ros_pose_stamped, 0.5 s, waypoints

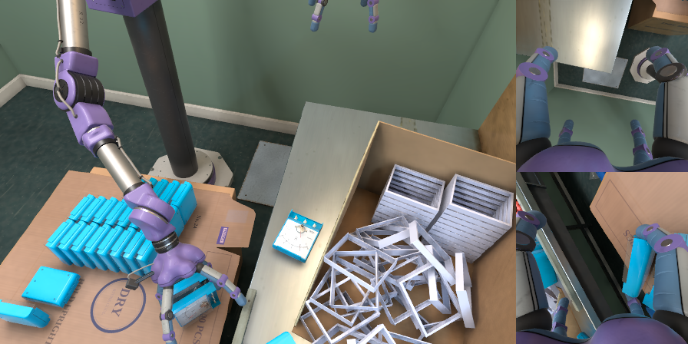R 624 -821 753, 55 -38 -75, -3 88 -47, 195, tips 0 -124 170, 94 -3 181, -4 94 181, -124 0 170. L 736 -37 1171, 0 0 -100, -46 -89 0, 195, tips 0 110 179, 110 0 179, 0 -110 179, -110 0 179. Camera 871 -1023 1615, -24 60 -77, 93 36 -1
right_pose: {position: {x: 0.6239, y: -0.8208, z: 0.7528}, orientation: {x: -0.082, y: 0.931, z: -0.230, w: 0.273}}
right_gripper: {position: 0.1954}
right_thumb: {thumb_x: 0.0000, thumb_y: -0.1239, thumb_z: 0.1696}
right_index: {index_x: 0.0941, index_y: -0.0034, index_z: 0.1811}
right_middle: {middle_x: -0.0040, middle_y: 0.0941, middle_z: 0.1810}
right_ring: {ring_x: -0.1242, ring_y: 0.0000, ring_z: 0.1700}
left_pose: {position: {x: 0.7365, y: -0.0373, z: 1.1708}, orientation: {x: -0.972, y: 0.234, z: 0.000, w: 0.000}}
left_gripper: {position: 0.1954}
left_thumb: {thumb_x: 0.0000, thumb_y: 0.1098, thumb_z: 0.1788}
left_index: {index_x: 0.1099, index_y: 0.0000, index_z: 0.1788}
left_middle: {middle_x: 0.0000, middle_y: -0.1099, middle_z: 0.1788}
left_ring: {ring_x: -0.1099, ring_y: 0.0000, ring_z: 0.1788}

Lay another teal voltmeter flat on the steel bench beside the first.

right_pose: {position: {x: 0.6272, y: -0.8231, z: 0.7730}, orientation: {x: -0.081, y: 0.930, z: -0.229, w: 0.277}}
right_gripper: {position: 0.1838}
right_thumb: {thumb_x: 0.0000, thumb_y: -0.1240, thumb_z: 0.1696}
right_index: {index_x: 0.0823, index_y: 0.0034, index_z: 0.1829}
right_middle: {middle_x: 0.0030, middle_y: 0.0835, middle_z: 0.1830}
right_ring: {ring_x: -0.1245, ring_y: 0.0000, ring_z: 0.1696}
left_pose: {position: {x: 0.7364, y: -0.0374, z: 1.1709}, orientation: {x: -0.972, y: 0.234, z: 0.000, w: 0.000}}
